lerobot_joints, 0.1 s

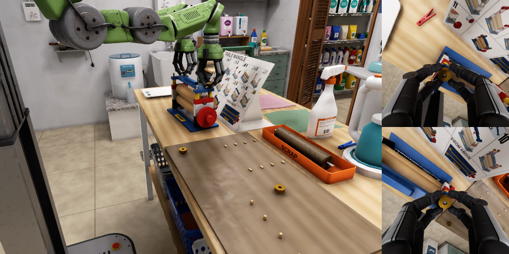R joints -23 25 52 26 46 -128 119, 590 14 192, 0 0 -100, 64 -77 0, 11, tips 19 -14 147, 18 13 146, -18 14 146, -18 -13 147. L joints 7 8 72 24 134 130 -112, 579 262 190, 0 -1 -100, 53 -85 0, 13, tips 19 15 147, 18 -14 146, -18 -13 146, -18 13 146. Torso joints 844. Base. Camera 148 -877 443, 34 85 -40, 93 -38 -1
{"right_j1.pos": -22.6, "right_j2.pos": 24.7, "right_j3.pos": 52.2, "right_j4.pos": 25.7, "right_j5.pos": 45.8, "right_j6.pos": -128.1, "right_j7.pos": 118.7, "right_grip.pos": 9, "right_thumb_x.pos": 18.5, "right_thumb_y.pos": -13.9, "right_thumb_z.pos": 146.5, "right_index_x.pos": 18.4, "right_index_y.pos": 13.3, "right_index_z.pos": 146.3, "right_middle_x.pos": -18.4, "right_middle_y.pos": 13.5, "right_middle_z.pos": 146.2, "right_ring_x.pos": -18.4, "right_ring_y.pos": -13.0, "right_ring_z.pos": 146.6, "left_j1.pos": 7.5, "left_j2.pos": 7.7, "left_j3.pos": 71.9, "left_j4.pos": 23.7, "left_j5.pos": 133.6, "left_j6.pos": 129.6, "left_j7.pos": -112.2, "left_grip.pos": 10, "left_thumb_x.pos": 18.6, "left_thumb_y.pos": 14.6, "left_thumb_z.pos": 146.6, "left_index_x.pos": 18.4, "left_index_y.pos": -13.9, "left_index_z.pos": 146.3, "left_middle_x.pos": -18.4, "left_middle_y.pos": -13.4, "left_middle_z.pos": 146.4, "left_ring_x.pos": -18.4, "left_ring_y.pos": 13.3, "left_ring_z.pos": 146.4, "t1.pos": 844.2, "forward.pos": 0.0, "left.pos": 0.0, "turn_left.pos": 0.0}

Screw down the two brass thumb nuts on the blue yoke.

{"right_j1.pos": -22.8, "right_j2.pos": 24.8, "right_j3.pos": 49.3, "right_j4.pos": 29.9, "right_j5.pos": 46.7, "right_j6.pos": -130.1, "right_j7.pos": 92.1, "right_grip.pos": 11, "right_thumb_x.pos": 18.7, "right_thumb_y.pos": -14.5, "right_thumb_z.pos": 146.8, "right_index_x.pos": 18.4, "right_index_y.pos": 14.3, "right_index_z.pos": 146.3, "right_middle_x.pos": -18.4, "right_middle_y.pos": 14.2, "right_middle_z.pos": 145.8, "right_ring_x.pos": -18.4, "right_ring_y.pos": -15.2, "right_ring_z.pos": 146.7, "left_j1.pos": 7.5, "left_j2.pos": 8.0, "left_j3.pos": 67.8, "left_j4.pos": 29.5, "left_j5.pos": 131.4, "left_j6.pos": 132.9, "left_j7.pos": -86.0, "left_grip.pos": 14, "left_thumb_x.pos": 18.3, "left_thumb_y.pos": 15.2, "left_thumb_z.pos": 147.2, "left_index_x.pos": 18.4, "left_index_y.pos": -17.8, "left_index_z.pos": 147.0, "left_middle_x.pos": -18.4, "left_middle_y.pos": -15.1, "left_middle_z.pos": 146.9, "left_ring_x.pos": -18.4, "left_ring_y.pos": 14.1, "left_ring_z.pos": 146.8, "t1.pos": 844.2, "forward.pos": -0.2, "left.pos": 0.0, "turn_left.pos": 0.0}
